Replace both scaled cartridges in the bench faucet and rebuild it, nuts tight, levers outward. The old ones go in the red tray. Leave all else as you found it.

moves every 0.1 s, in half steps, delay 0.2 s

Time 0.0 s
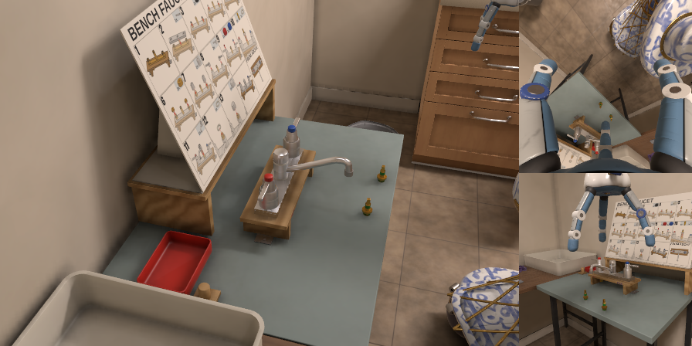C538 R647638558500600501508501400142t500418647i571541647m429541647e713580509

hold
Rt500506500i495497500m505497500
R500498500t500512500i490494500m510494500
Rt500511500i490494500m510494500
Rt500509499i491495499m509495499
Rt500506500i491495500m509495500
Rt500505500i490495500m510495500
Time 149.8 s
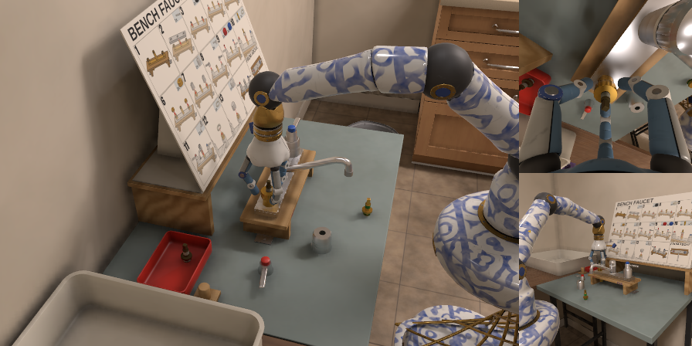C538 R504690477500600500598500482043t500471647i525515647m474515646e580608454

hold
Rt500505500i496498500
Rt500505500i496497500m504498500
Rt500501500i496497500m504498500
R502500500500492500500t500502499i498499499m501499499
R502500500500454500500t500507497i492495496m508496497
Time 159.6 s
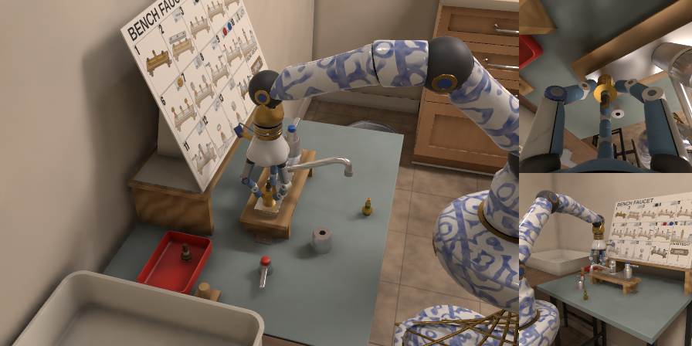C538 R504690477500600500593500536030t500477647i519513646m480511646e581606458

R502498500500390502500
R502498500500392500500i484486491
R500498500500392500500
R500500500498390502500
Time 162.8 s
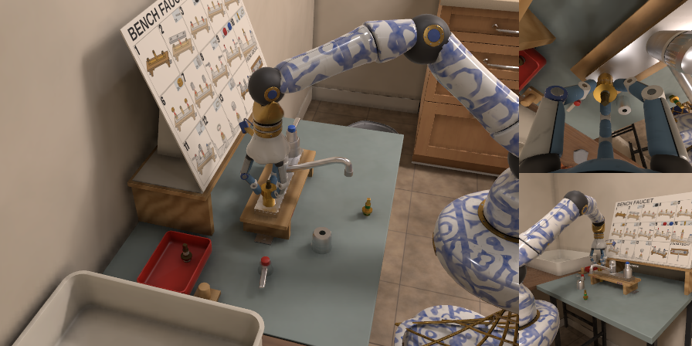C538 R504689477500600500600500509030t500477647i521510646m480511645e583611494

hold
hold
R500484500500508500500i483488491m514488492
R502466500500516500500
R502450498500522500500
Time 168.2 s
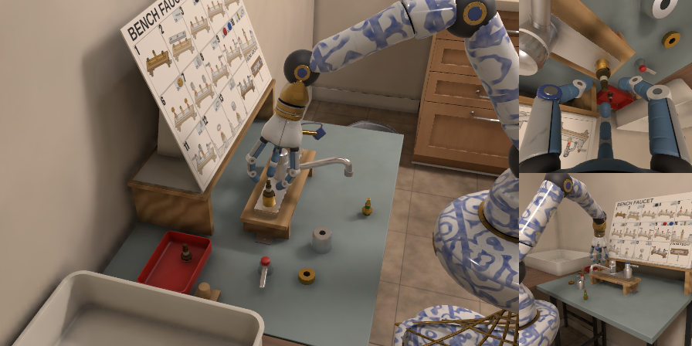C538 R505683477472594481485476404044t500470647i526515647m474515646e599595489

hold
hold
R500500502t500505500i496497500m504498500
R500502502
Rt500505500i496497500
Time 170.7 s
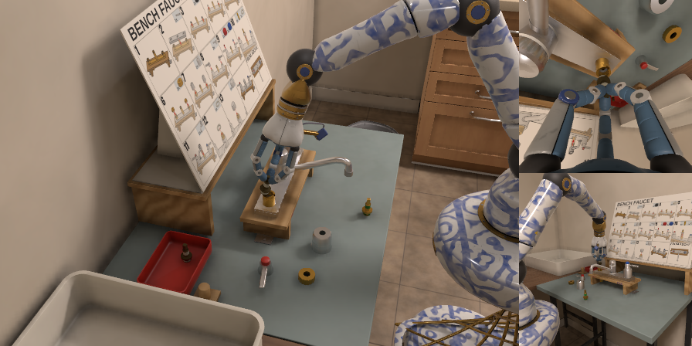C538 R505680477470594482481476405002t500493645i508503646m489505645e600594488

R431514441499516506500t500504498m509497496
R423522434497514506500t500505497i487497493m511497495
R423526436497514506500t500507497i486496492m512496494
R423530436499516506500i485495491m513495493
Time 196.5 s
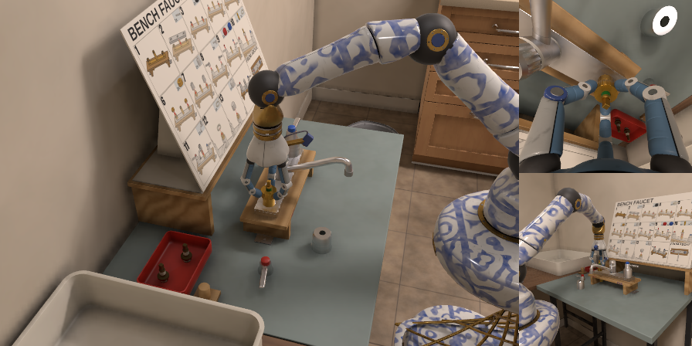C538 R504690477500600500467500406030t500478646i521511646m480511646e583607486

R500498498502610498500
R500498498500610498500
R500498498500610500500
R500498498500610500500
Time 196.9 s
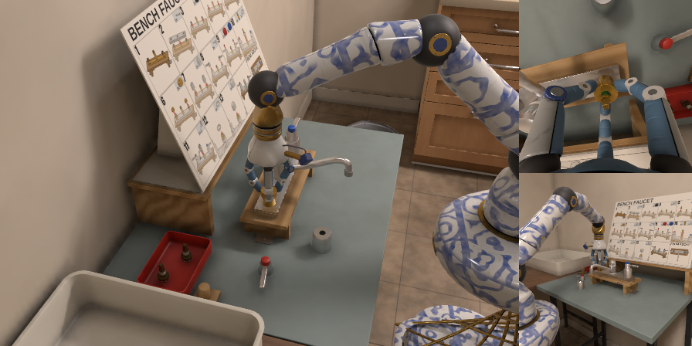C538 R504690477500600500408500460030t500478646i521512646m480511646e583606481

R500498498500610498500
R500498500500610498500
R500498500502610498500
R500498500502610498500
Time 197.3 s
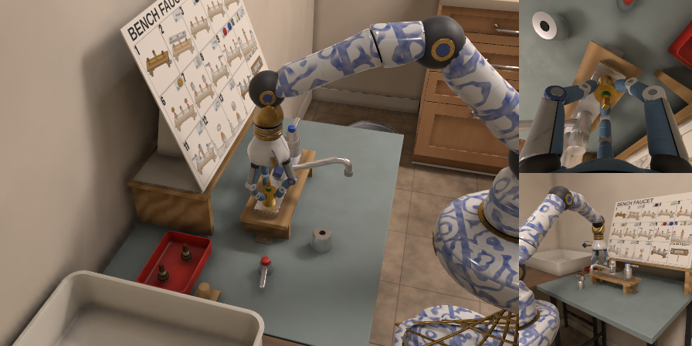C538 R504690477500600500409500541030t500478646i521512646m480511646e582605476

R500498500500610498500e500500484
R500498500500610500500
R500498500502610498500
R500498500502610498500
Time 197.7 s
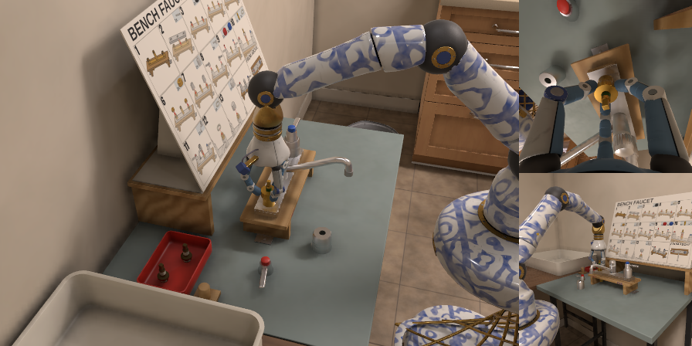C538 R504690477500600500468500595030t500478646i521512646m480511646e582605471

R500498500500612498500
R500498500500610498500
R500498500502610498500
R502498500502612498500
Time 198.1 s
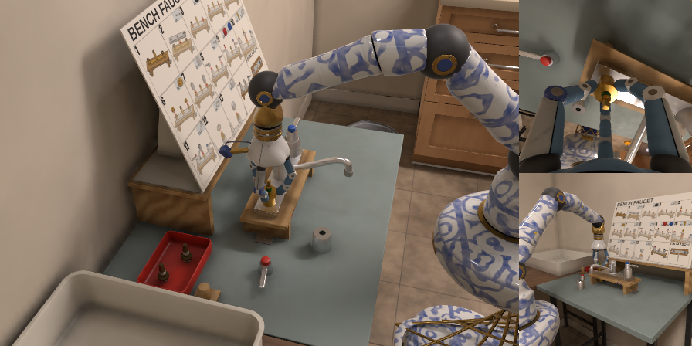C538 R504690477500600500549500587030t500478646i521511646m480511646e582605466

R502498500500606498500
R502498502500586498500
R502498500500566498500
R502500500500556498500e496506478
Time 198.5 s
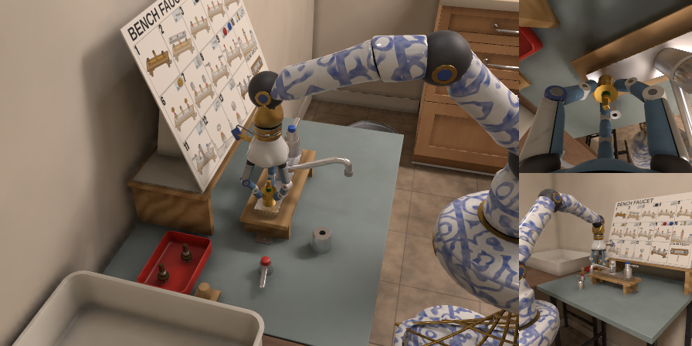C538 R504690477500600500597500524030t500478646i521511646m480511646e581606461

R502502502500550498500e490522443
R502500502502532500500e490524443
R500498500
R502498500500502500500
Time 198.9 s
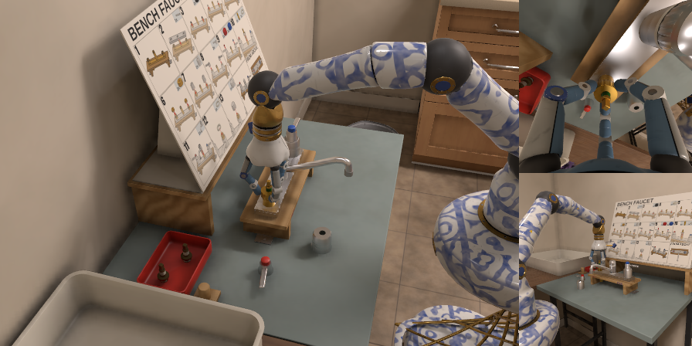C538 R504690477500600499598500479030t500477646i520511646m480511646e580608455

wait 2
Rt500509497i490495496m510495496
Rt500501500i499499500m501500500
Rt500499500i501500500m499500500
R500498502t500499500i501501500m499501500
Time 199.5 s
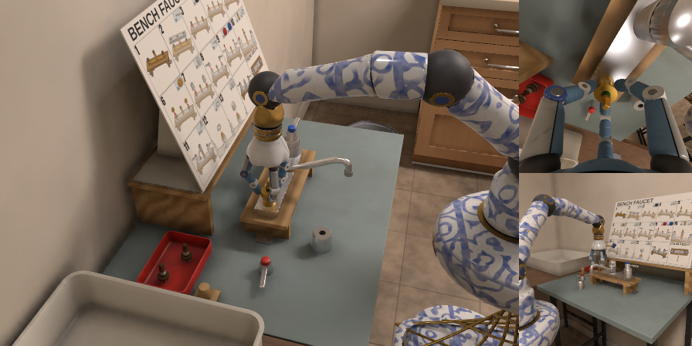C538 R504690476500600500597500474031t500477647i521512646m479511646e579609451

Rt500499499i501501499m498501499
R500498500500492500500t500498499i502501499
R502500500500454500500t500497500i502501500m498502500
R502500500498414502500t500498500m498501500
R500500500498394502500t500498501i501501501m498501501
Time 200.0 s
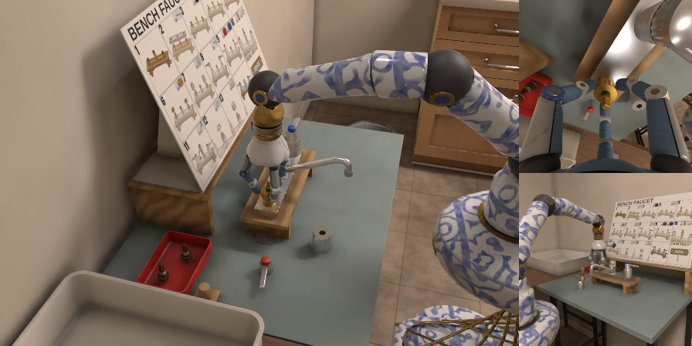C538 R504690477500600500598500481036t500474646i523513646m477512645e579609451

R500500500500390502500t500498500m499501500
R500500500500388502500i501501500
R500500500500390502500t500499500i501501500m499501500
R500500500500390502500
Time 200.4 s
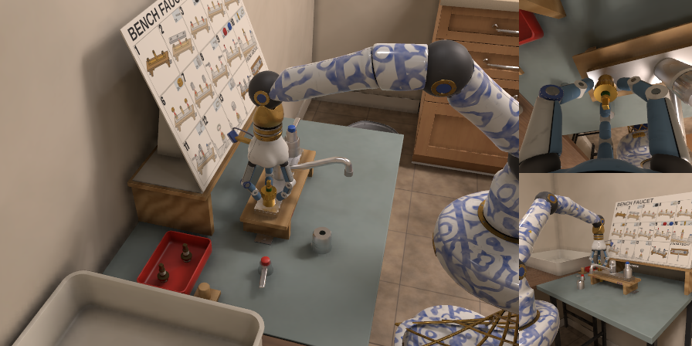C538 R504690477500600500583500556041t500471647i525514646m475514646e580607456

R500500500498390502500
R500498500498390500500
R500500500500390500500
R500500500500390502500
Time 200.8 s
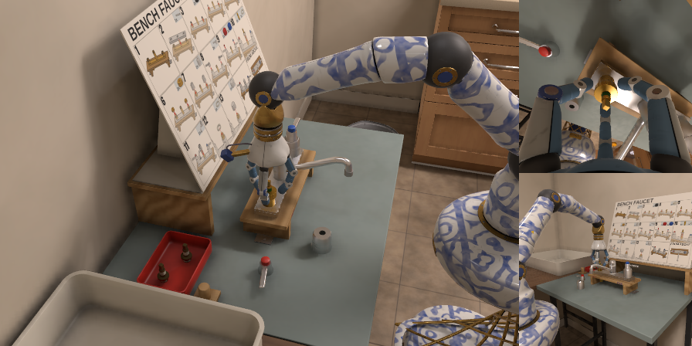C538 R504690477500600500514500599042t500471647i525514646m475514646e581606461

R500500502498390502500
R500498502498390502500
R500498500500390502500
R502500498500390502500
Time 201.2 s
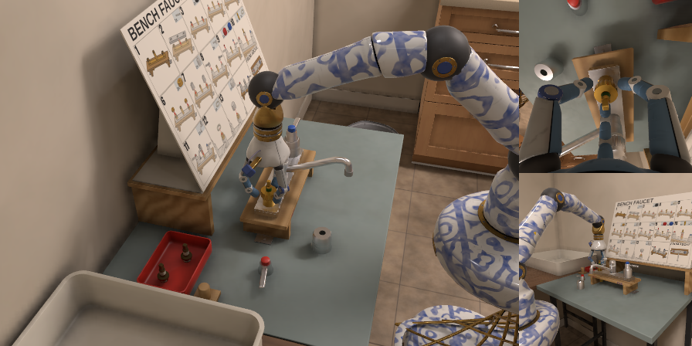C538 R504690477500600500437500578042t500471647i525514646m475514646e582605466

R500500500500390502500
R500500502498392500500
R500500500498392500500
R500500500500390502500
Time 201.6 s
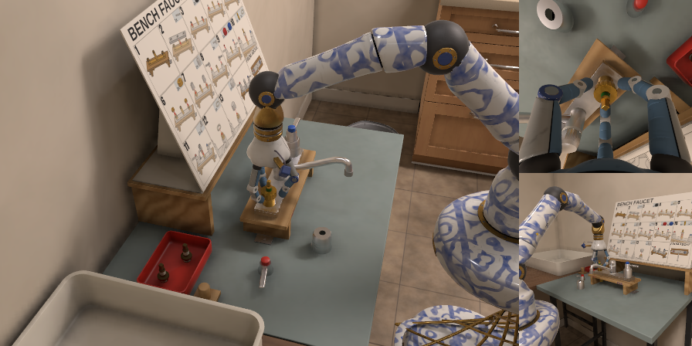C538 R504690477500600500400500506042t500471647i525514646m475514646e582605471

R500498500500390502500
R500498500500390502500
R500500500498390502500
R500500500498390502500
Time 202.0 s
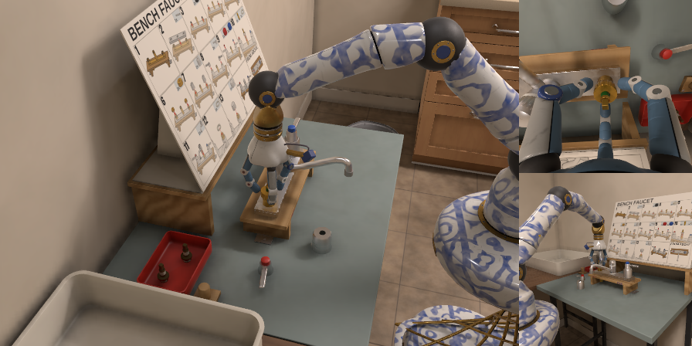C538 R504690477500600500428500431042t500471647i525514646m475514646e582605476

R500500500500390502500
R500500500500390502500
R502500500500390500500
R500500500500390502500
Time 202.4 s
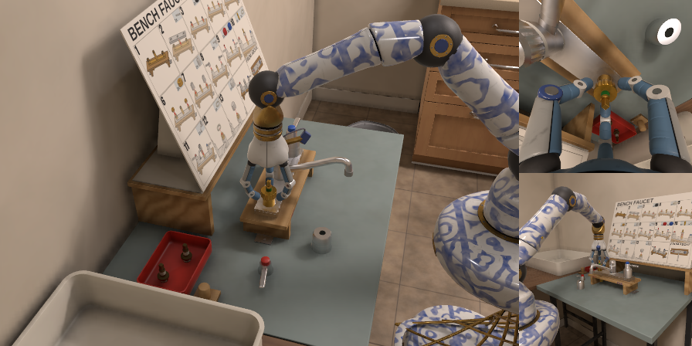C538 R504690477500600500503500400042t500471647i525514646m475514646e583606481

R500500500500390502500
R500500500498390502500
R500500500498390502500
R500500502500392502500
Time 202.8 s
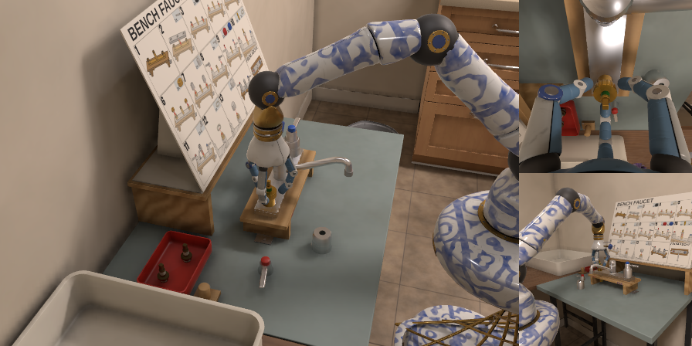C538 R504691477500600500576500435042t500471647i525514646m475514646e583607485

R500500500500398502500
R500500500500436500500
hold
hold
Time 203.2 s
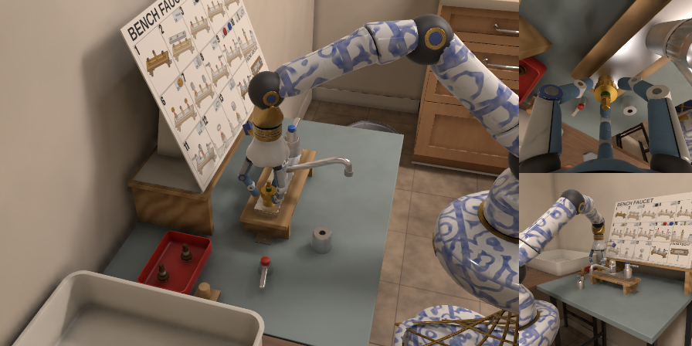C538 R504691477500600500600500505042t500471647i525514646m475514646e582610491

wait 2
Rt500505500i496498500m503498501
R500502498
Rt500505500i496498500m504498500
R502500500t500505500i496498500m505498500
